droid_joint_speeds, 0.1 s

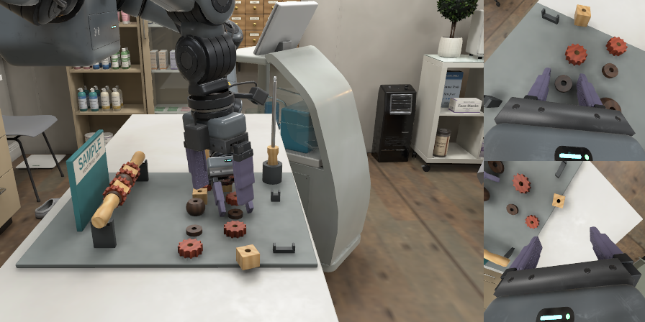R joints -32 111 17 130 -62 -1 -86, 358 -387 185, 9 0 -100, 71 -70 7, 94. L joints 68 14 -117 97 -5 -21 -107, 380 -163 31, 20 -74 -64, -97 -26 0, 52. Torso joints 478. Camera 384 -1022 476, 1 93 -36, 100 -1 0

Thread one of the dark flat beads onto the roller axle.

[0.00, 0.00, 0.00, 0.00, 0.00, 0.00, 0.00, 0.00, 0.00, 0.00, 0.00, 0.00, 0.00, 0.00, 0.00, 0.87, 0.000]
